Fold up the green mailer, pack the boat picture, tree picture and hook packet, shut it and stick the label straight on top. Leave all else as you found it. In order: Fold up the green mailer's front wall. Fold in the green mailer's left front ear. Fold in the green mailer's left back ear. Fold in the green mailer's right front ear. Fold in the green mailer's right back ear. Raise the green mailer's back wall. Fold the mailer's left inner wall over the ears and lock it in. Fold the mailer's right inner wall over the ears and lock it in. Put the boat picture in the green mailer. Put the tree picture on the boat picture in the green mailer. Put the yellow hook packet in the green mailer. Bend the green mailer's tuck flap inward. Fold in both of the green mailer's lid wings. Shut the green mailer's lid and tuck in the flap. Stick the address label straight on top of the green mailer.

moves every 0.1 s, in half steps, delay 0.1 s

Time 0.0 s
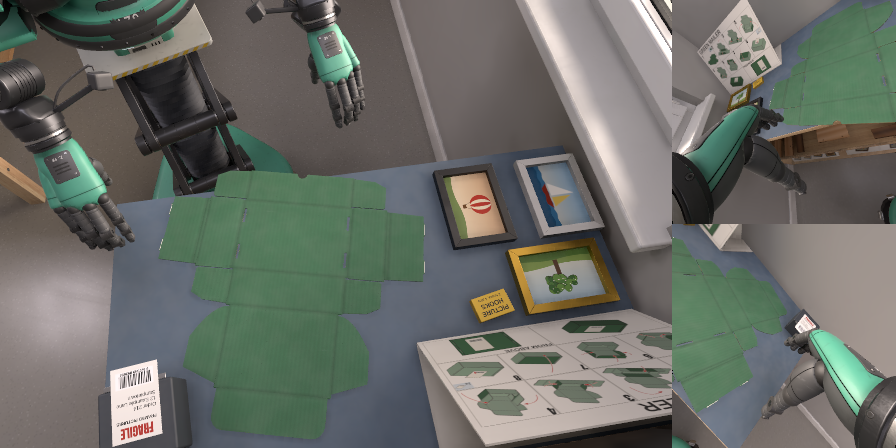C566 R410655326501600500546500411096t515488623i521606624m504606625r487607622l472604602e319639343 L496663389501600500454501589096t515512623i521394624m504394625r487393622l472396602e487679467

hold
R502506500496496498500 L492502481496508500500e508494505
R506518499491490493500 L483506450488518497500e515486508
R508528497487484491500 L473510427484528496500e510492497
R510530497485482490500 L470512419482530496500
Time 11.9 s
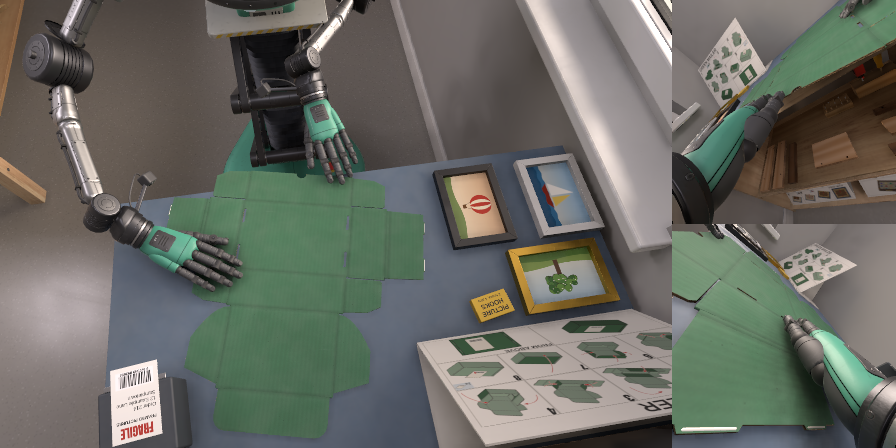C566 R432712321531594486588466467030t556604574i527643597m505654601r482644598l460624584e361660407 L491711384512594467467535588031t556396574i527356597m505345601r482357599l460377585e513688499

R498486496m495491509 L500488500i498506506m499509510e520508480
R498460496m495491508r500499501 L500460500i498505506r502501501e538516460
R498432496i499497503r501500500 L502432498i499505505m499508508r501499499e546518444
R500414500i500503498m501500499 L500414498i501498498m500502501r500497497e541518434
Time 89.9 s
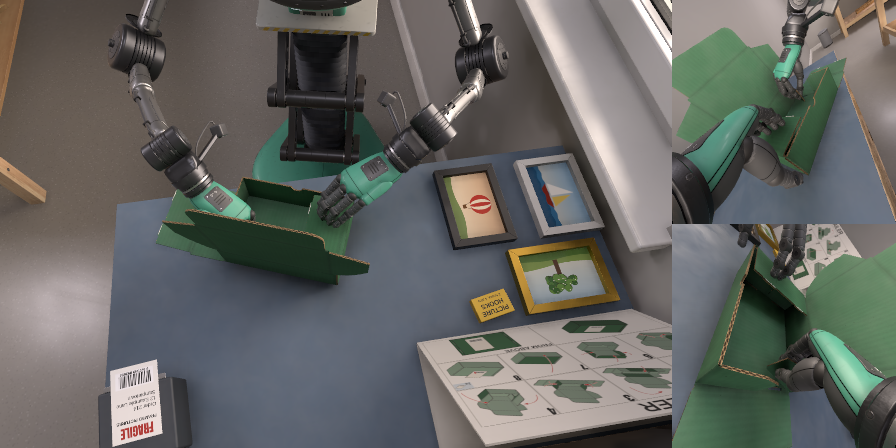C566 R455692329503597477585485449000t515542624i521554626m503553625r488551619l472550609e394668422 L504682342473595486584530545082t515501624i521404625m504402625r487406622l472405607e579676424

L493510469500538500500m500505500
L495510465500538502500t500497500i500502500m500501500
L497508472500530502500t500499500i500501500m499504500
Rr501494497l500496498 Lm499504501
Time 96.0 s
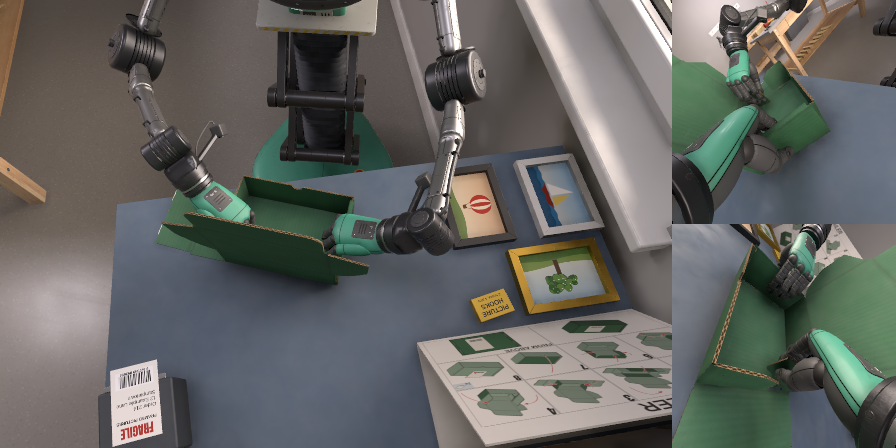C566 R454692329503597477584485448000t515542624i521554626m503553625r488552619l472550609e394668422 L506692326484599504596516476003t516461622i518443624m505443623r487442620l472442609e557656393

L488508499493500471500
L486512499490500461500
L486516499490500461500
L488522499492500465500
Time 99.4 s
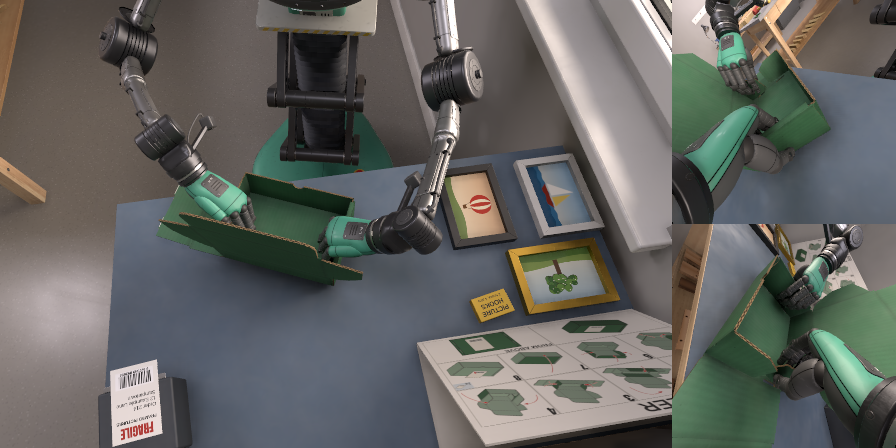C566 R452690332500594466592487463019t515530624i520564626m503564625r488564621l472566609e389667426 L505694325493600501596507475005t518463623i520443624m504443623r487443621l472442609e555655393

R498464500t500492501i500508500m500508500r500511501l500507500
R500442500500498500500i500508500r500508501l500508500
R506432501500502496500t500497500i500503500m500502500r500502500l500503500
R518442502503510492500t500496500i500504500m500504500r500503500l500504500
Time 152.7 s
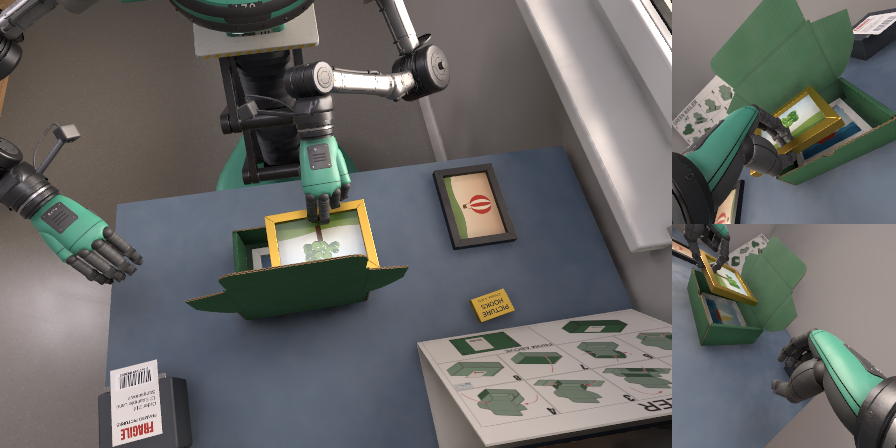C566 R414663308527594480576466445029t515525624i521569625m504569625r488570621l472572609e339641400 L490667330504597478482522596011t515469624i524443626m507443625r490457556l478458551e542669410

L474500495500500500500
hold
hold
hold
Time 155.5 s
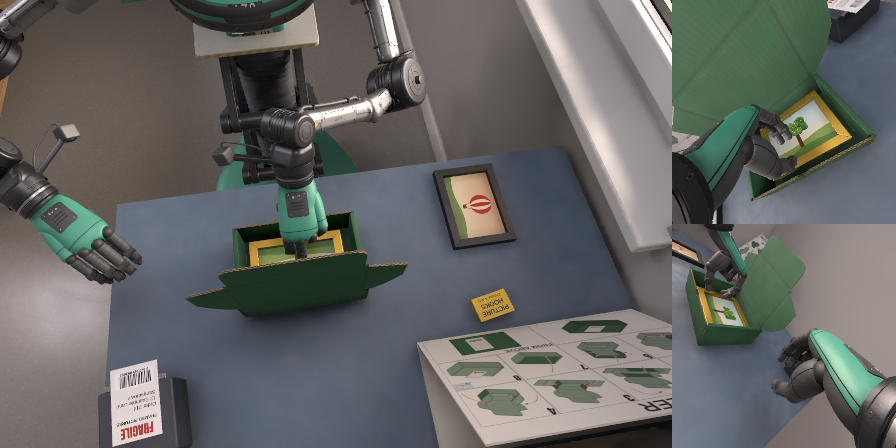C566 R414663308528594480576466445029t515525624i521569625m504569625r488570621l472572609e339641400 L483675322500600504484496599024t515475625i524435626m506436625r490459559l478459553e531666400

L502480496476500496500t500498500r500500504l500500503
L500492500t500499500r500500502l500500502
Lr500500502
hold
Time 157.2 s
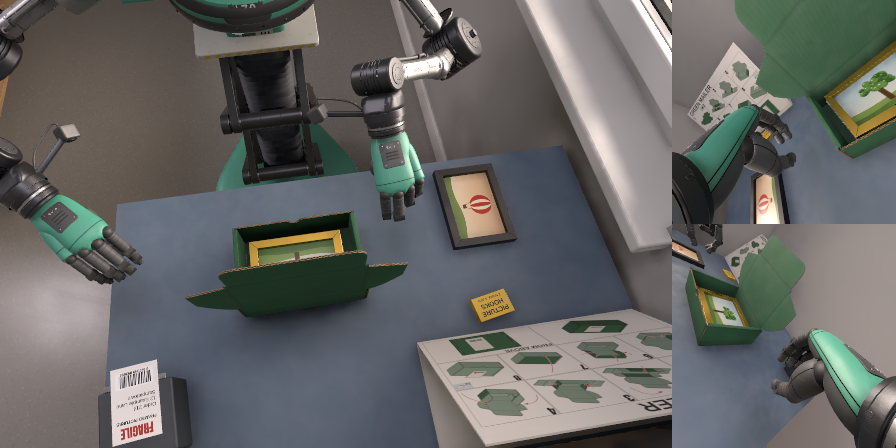C566 R414663308528594480576466445029t515525624i521569625m504569625r488570621l472572609e339642400 L527667335515598489482514597021t515471625i524435626m506435625r490460566l479461560e561663424

L591506495499496506500t500505500i500495500m500495500
L578510484501496506500t500511500i500489500m500489500
L561512470502496504500t500516500i500484500m500484500
L550514459504496504500t500516500i500484500m500484500
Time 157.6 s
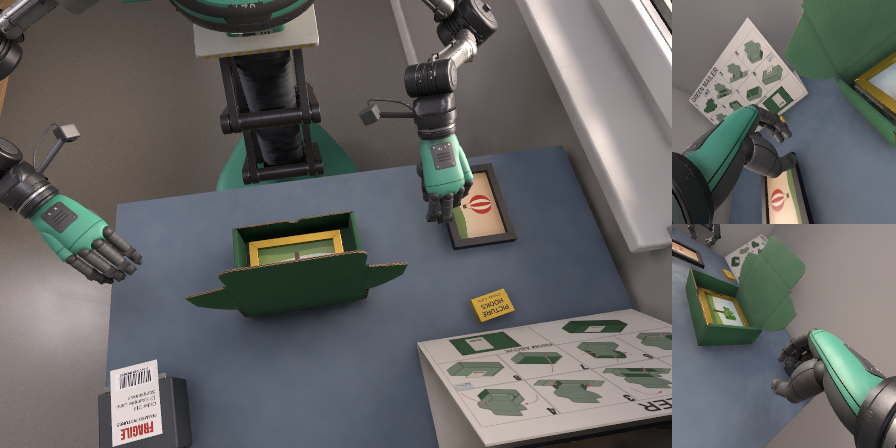C566 R414663308528594480576466445029t515525624i521569625m504569625r488570621l472572609e339642400 L545668334511599489479513597031t515476625i524430626m506430625r490460566l479461560e568659433

L543514452504496504500m500490500
L539514450504496504500
L538516448504496502500
L536516447504496502500
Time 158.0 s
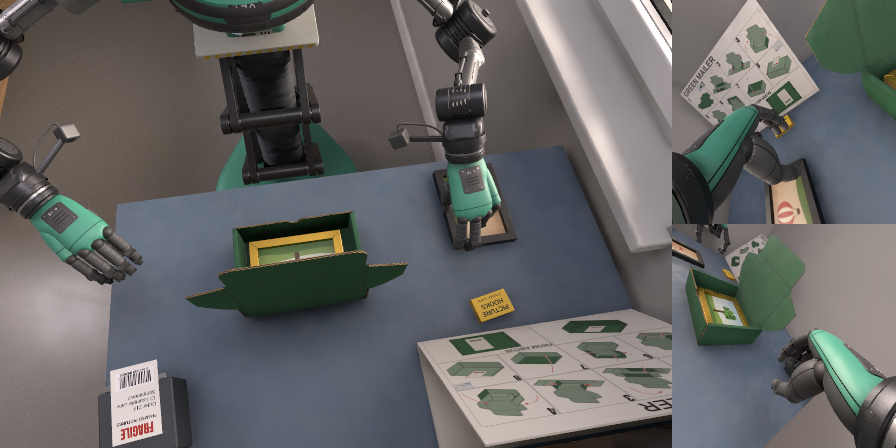C566 R414663308527594480576466445029t515525624i521569625m504569625r488570621l472572609e339642400 L554671325508599492476509597061t515491625i524415626m506415625r490460566l479461560e566659428

L536516447502496504500
L536516447502496504500
L536516447504496504500
L536516447504496504500
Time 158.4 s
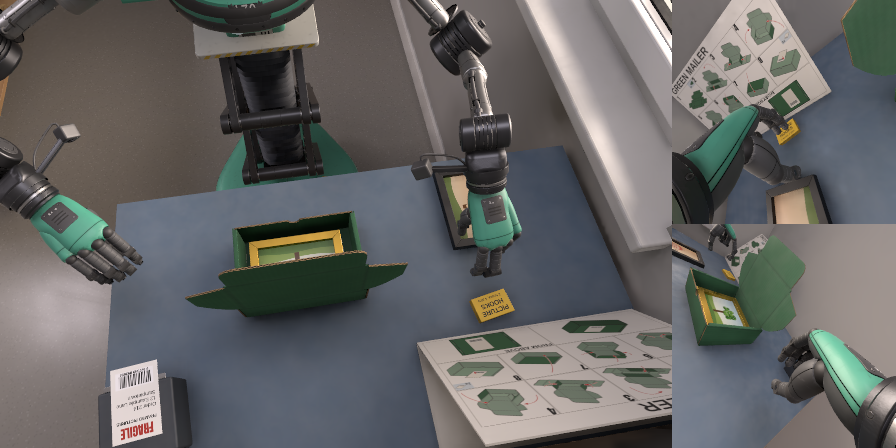C566 R414663308527594480576466445029t515525624i521569625m504569625r488570621l472572609e339642400 L562674314505600495473506596062t515492625i524415626m506415625r490460566l479461560e562658419

L536516445504496502500
L536516445502496502500
L536516445502496502500
L536518447504496504500
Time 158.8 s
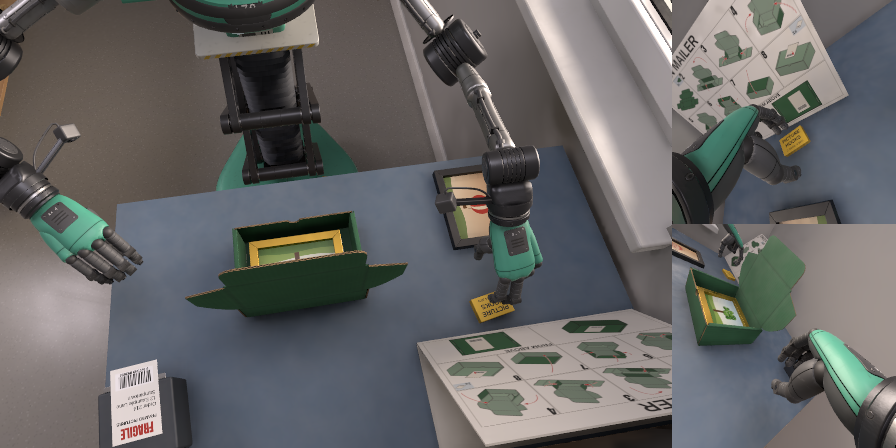C566 R414663308527594480576466445029t515525624i521569625m504569625r488570621l472572609e339642400 L569677304502600499470502595062t515492625i524415626m506415625r490460566l479461560e557654409

L526512458502496502500
L514504477
hold
L500498500
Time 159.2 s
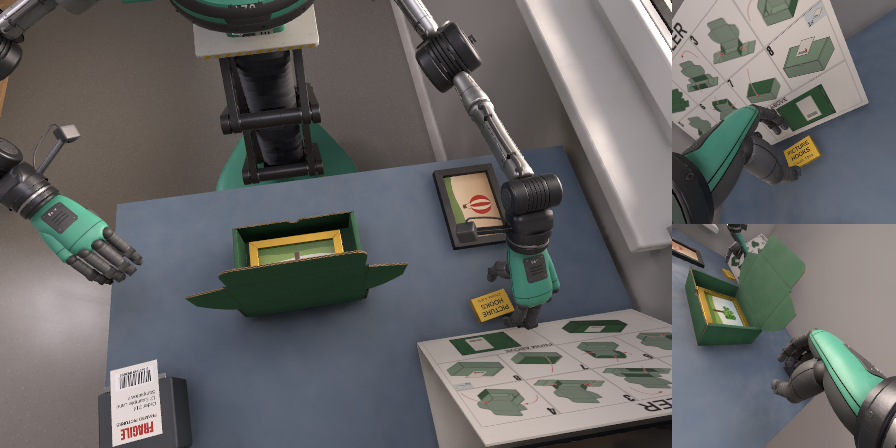C566 R414663308527594480576466445029t515525624i521569625m504569625r488570621l472572609e339642400 L575680296500600500468499595062t515492625i524415626m506415625r490460566l479461560e552648400

L498500502500500500500
hold
L500506500
L506536501
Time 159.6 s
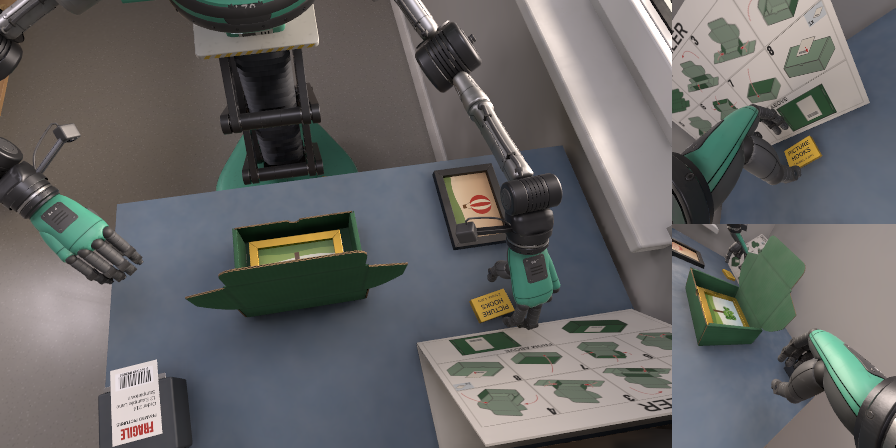C566 R414663308527594480576466445029t515525624i521569625m504569625r488570621l472572609e339642400 L575680296500600500468500595062t515492625i524415626m506415625r490460566l479461560e552648400

L512570503500498500500
L510580503
L504566502t500497500i500502500m500503500
L500538500t500491500i500508500m500508500
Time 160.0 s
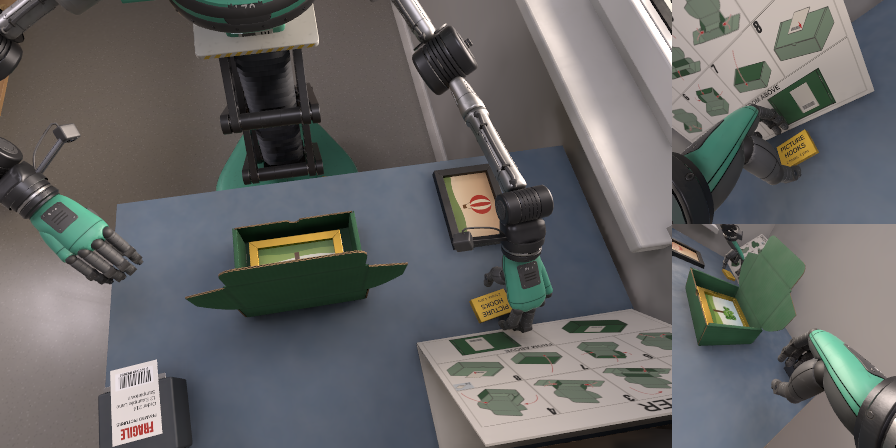C566 R414663308528594480576466445029t515525624i521569625m504569625r488570621l472572609e339642400 L576688296500600500467500594062t515492625i524415626m506415625r490460566l479461560e550651401

L500520502t500488500i500511500m500512500
Lt500489500i500512500m500512500
Lt500491500i500505500m500505500
Lt500503500i500503500m500499500
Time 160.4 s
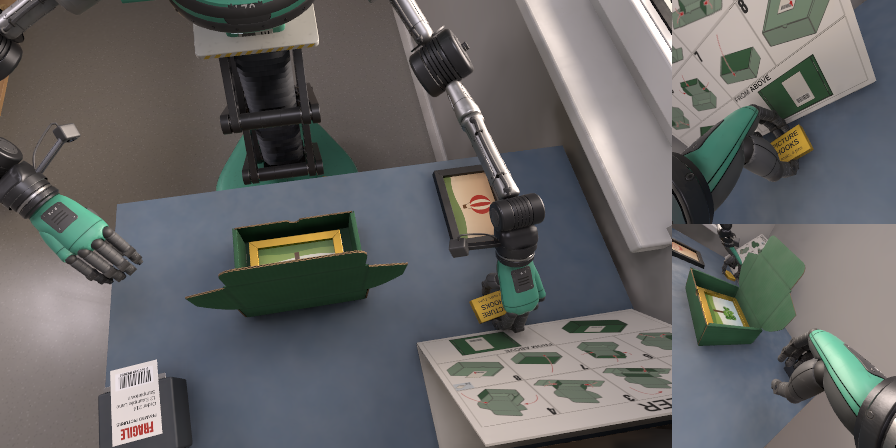C566 R414663308528594480576466445029t515525624i521569625m504569625r488570621l472572609e339642400 L577695296500600500467500594045t515483625i524422626m506424625r490460566l479461560e550652401

Lt500495499m500502499l500500499
Lt501489498i499505499m500505499r500500497l500500498
Lt501484497i499507498m500508498l501500497
Lr500500497
Lt501485497i499509499m500509498r500500497l501499497
Lr500500497
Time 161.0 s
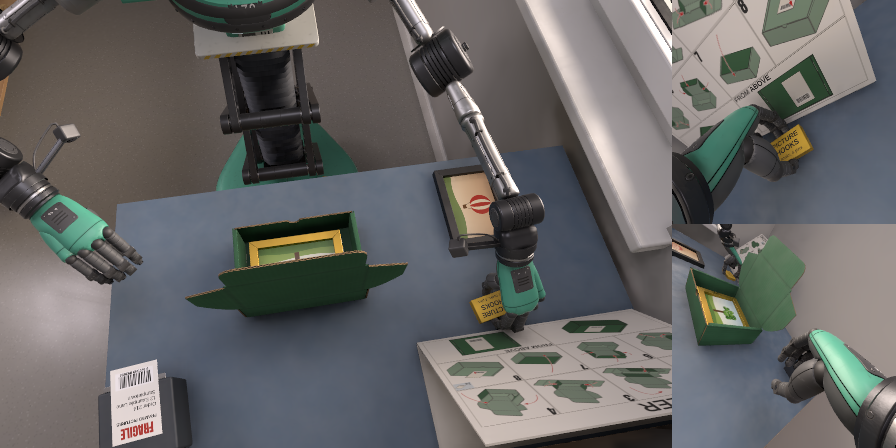C566 R414663308528594480576466445029t515525624i521569625m504569625r488570621l472572609e339642400 L576695296500600500467500594040t515481624i524426625m507426625r490460563l479461557e550652401

Lr500500497l500500498
Lr500500497l500500498
hold
Lr500499497l500499498
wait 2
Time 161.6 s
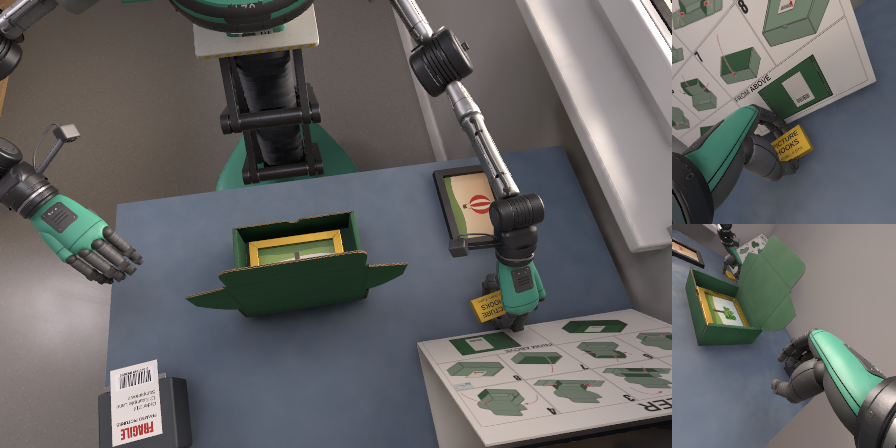C566 R414663308528594480576466445029t515525624i521569625m504569625r488570621l472572609e339642400 L576695296500600499467501594040t515481624i524426626m507426625r491460558l479460553e550652401

L499474508r499499499l500499499
L499444514
L500420518
L500426518r500499499l500499499
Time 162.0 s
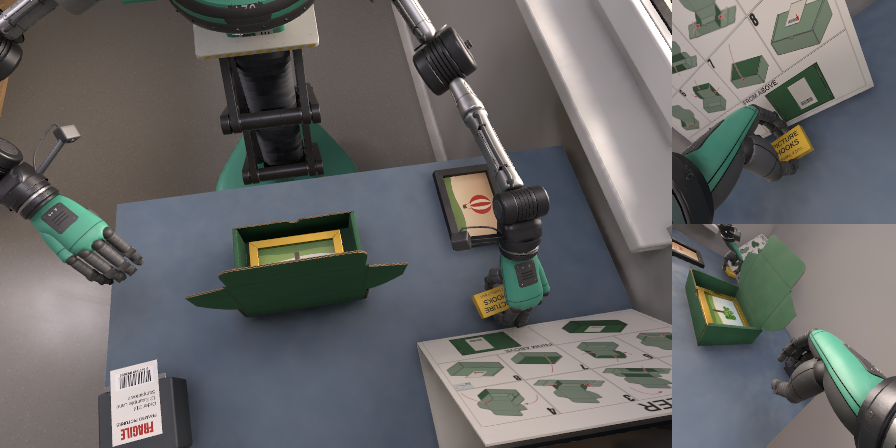C566 R414663308528594480576466445029t515525624i521569625m504569625r488570621l472572609e339642400 L576689297500600500467500594040t515481624i524426626m507427625r490458557l478459552e551652403

L501452512
L498480504
hold
hold
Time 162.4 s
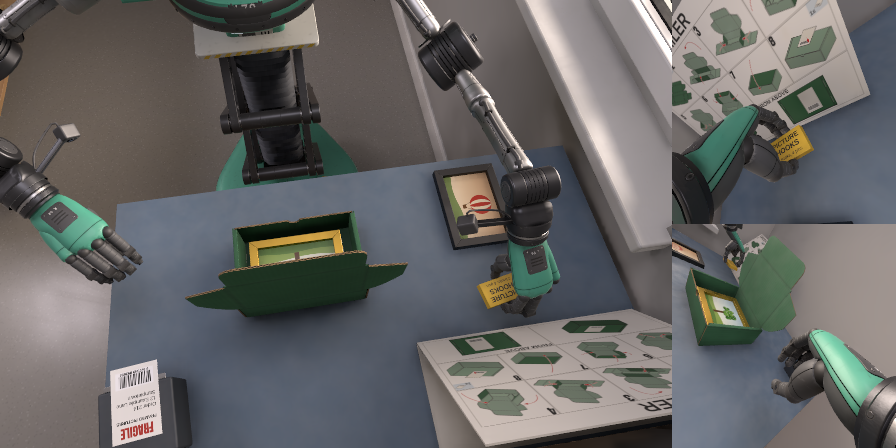C566 R414663308528594480576466445029t515525624i521569625m504569625r488570621l472572609e339642400 L576681299500600500467500594040t515481624i524426626m507427625r490458556l478458551e554651404

hold
L473486531498504500500
L444476561496508500500e537534566
L427472583496510498500
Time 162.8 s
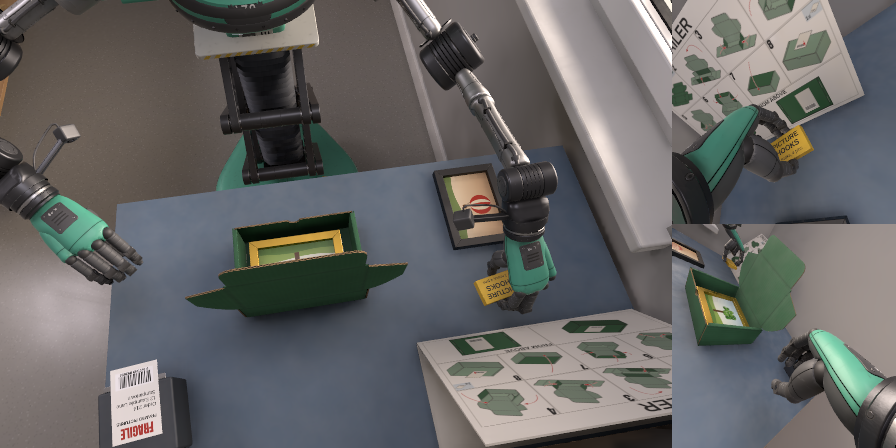C566 R414663307528594480576466445029t515525624i521569625m504569625r488570621l472572609e339642400 L572679303500600499469501595040t515481624i524426626m507427625r490458556l478458551e555652406

L425472583496510500500
L425472583498510500500
L424472579498510500500
L424472579498510500500
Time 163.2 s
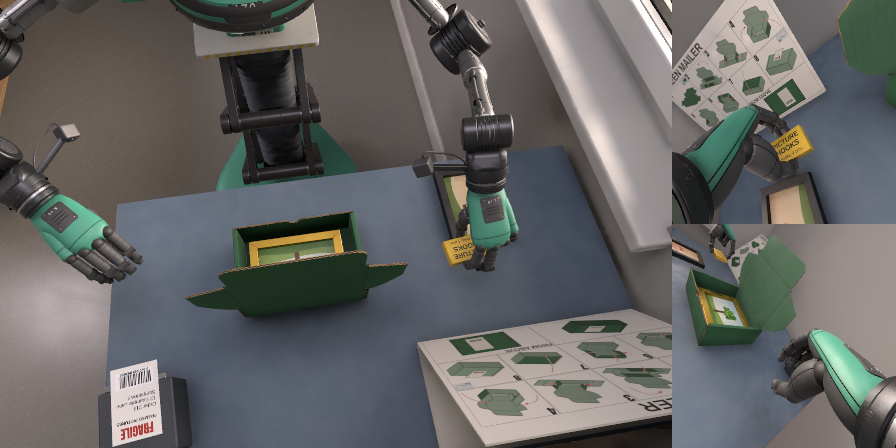C566 R414663308528594480576466445029t515525624i521569625m504569625r488570621l472572609e339642400 L557674319502600496475504597040t515481624i524427626m507427625r490458556l478458551e563658421

L424474577498510502500
L421476564500512502500
L415480546500512500500
L408486519502512500500
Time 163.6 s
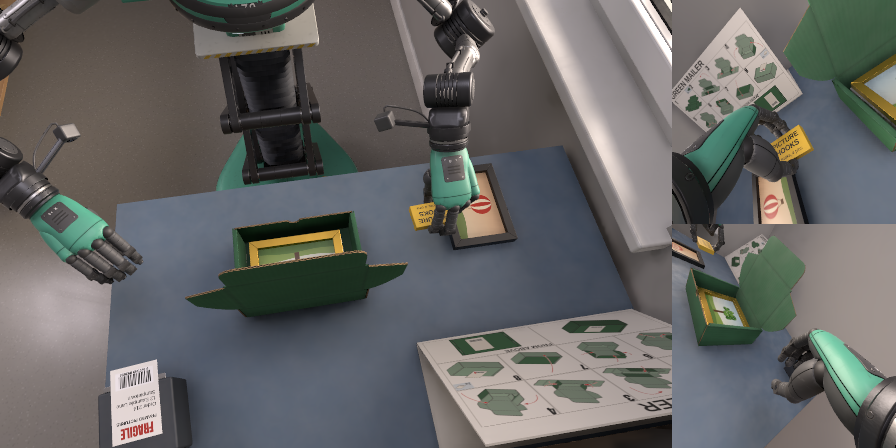C566 R414663308528594480576466445029t515525624i521569625m504569625r488570621l472572609e339642400 L542670332501600494482507598040t515481624i524427626m507427625r490458556l478458551e566660431

L402492494504512502500
L398494474506514503500
L397498461506514501500
L396498457506514501500
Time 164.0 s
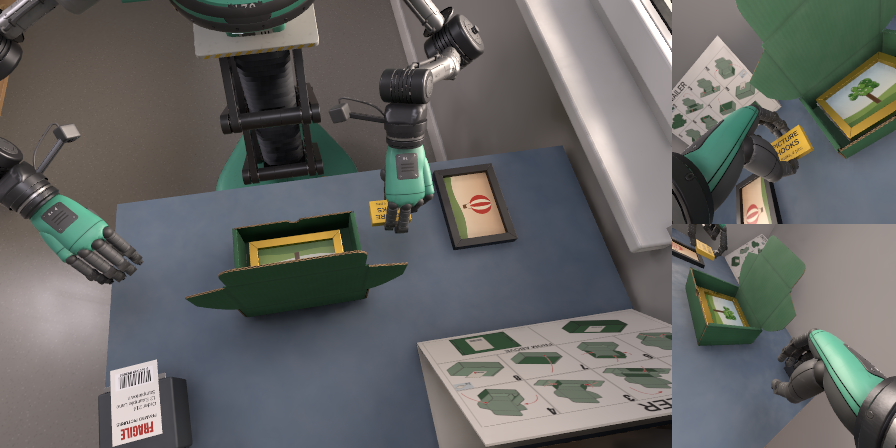C566 R414663308527594480576466445029t515525624i521569625m504569625r488570621l472572609e339642400 L522668331500600496491504600040t515481624i524427626m507427625r490458556l478458551e561662423

L396500457506512501500
L398506457504512502500
L402516458502510502500
L410532457
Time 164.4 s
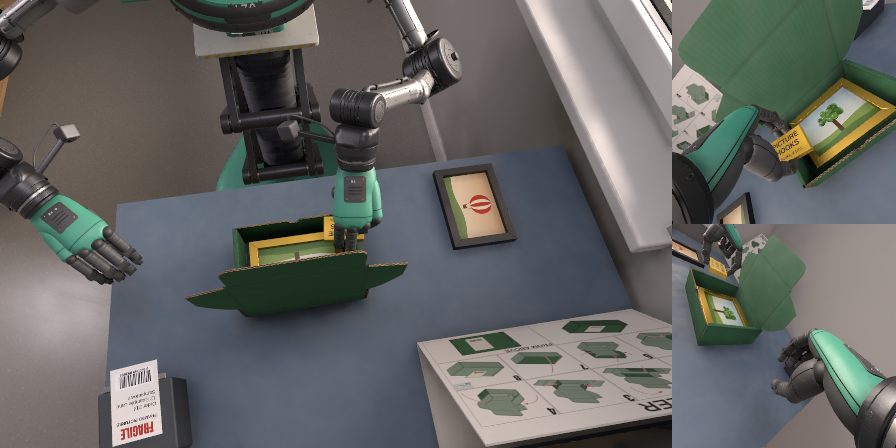C566 R414663308527594480576466445029t515525624i521569625m504569625r488570621l472572609e339642400 L502669322500600500499500600040t515481624i524427626m507427625r490458556l478458551e548663408

L422548460500502500500
L447560470
L472562483
L490562495
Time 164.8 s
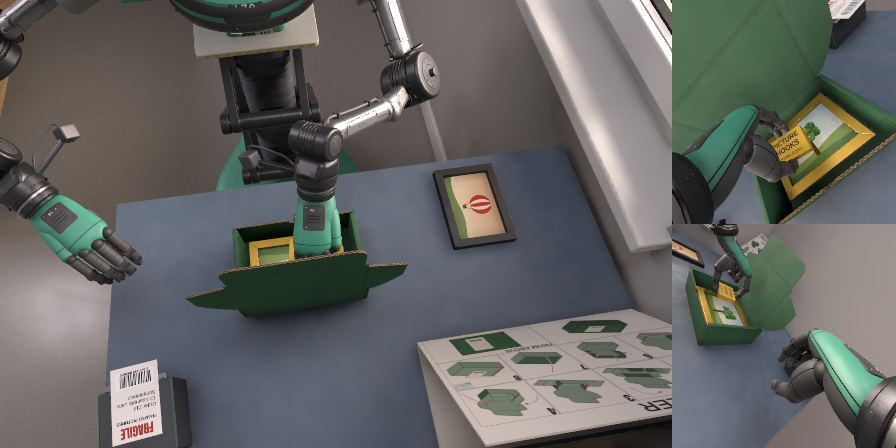C566 R414663308527594480576466445029t515525624i521569625m504569625r488570621l472572609e339642400 L488679315500600501501499600040t515481624i524427626m507427625r490458556l478458551e537664401

L498556500t500489498i500506499m499506499
L502538502t500496500i500502500m500502500
L502516500t500501500i500499500m500499500
Lt500501500i500498500m500499500
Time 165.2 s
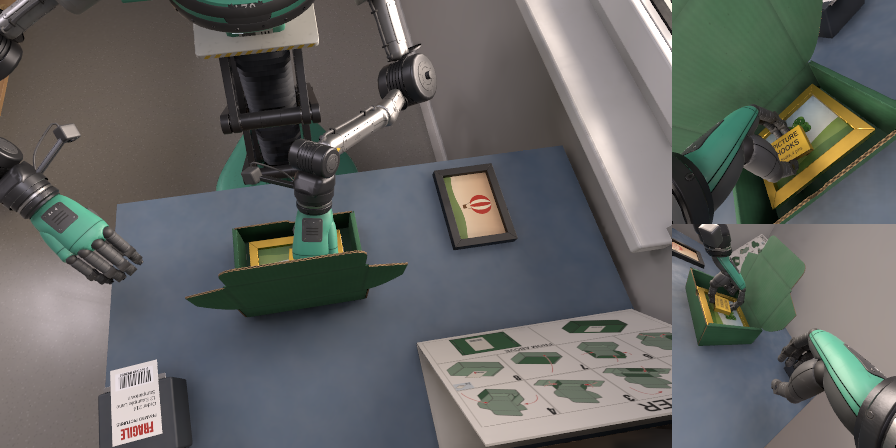C566 R414663308527594480576466445029t515525624i521569625m504569625r488570621l472572609e339642400 L488688315500600500501500600042t515483625i524426626m506426626r490458556l478458551e536668404

L500500500t500501500i500498500m500498500
Lt500502500i500498500m500498500
Lt500505500i500494500m500494500r500501502l500501501
Lt500507500i500492500m500492500r500503503
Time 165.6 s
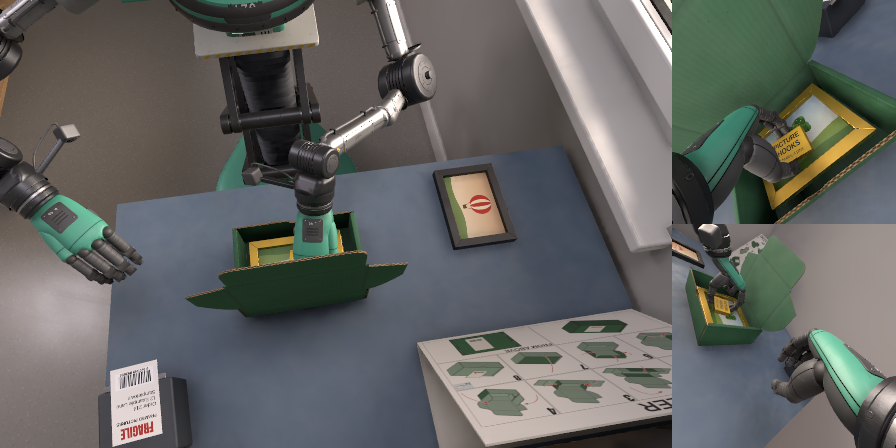C566 R414663308528594480576466445029t515525624i521569625m504569625r488570621l472572609e339642400 L488688315500600500501500600046t515485625i524424626m506424626r490458556l478458551e536668404

Lt500504500r500502506l501502505
Ll501501503
L500492502t500502500r500500503l501501506
L501458506r500500502l500501504e509484489
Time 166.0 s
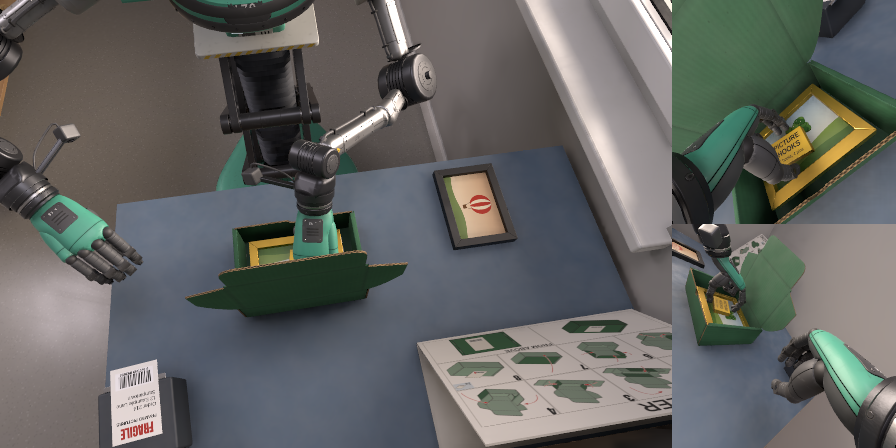C566 R414663308528594480576466445029t515525624i521569625m504569625r488570621l472572609e339642400 L488688315500600500501500600057t515489625i524416626m507416626r490460562l479460555e536668404

L507422513r500500502l500501504
L523404529i500501500r500500502
L536414540t500499500r500500502
L529446531r500500502
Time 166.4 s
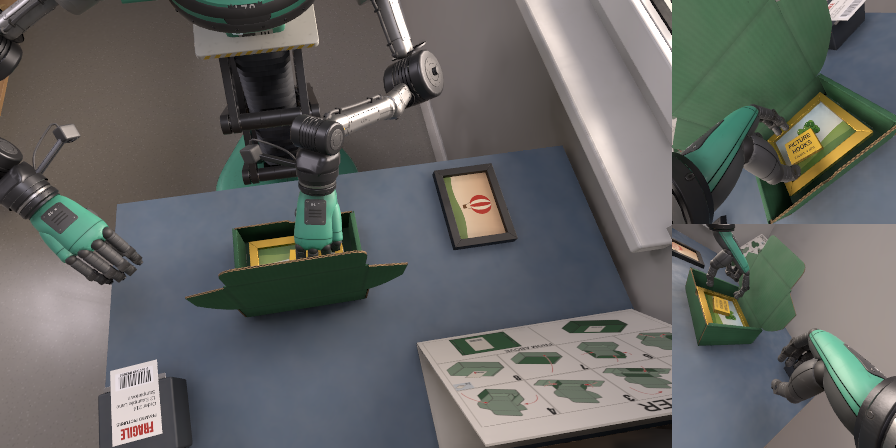C566 R414663308528594480576466445029t515525624i521569625m504569625r488570621l472572609e339642400 L490674318500600500501501600059t515490625i524417626m507416626r490460564l478461559e539664402

L513480515
hold
hold
hold
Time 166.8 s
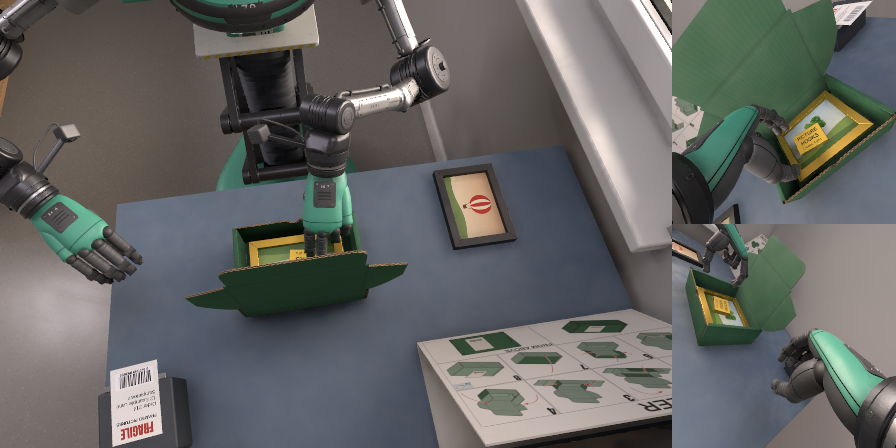C566 R414663308527594480576466445029t515525624i521569625m504569625r488570621l472572609e339642400 L493669321500600500501500600058t515490625i524417626m507416626r490460566l478461559e542663403

Lt500501500i499499500m500501499
Lt500506500i498493500m499512496
Lt500513500i495485500m498530480
Lt500519499i494481498m499535462
Lt500517498i493485497m501526459
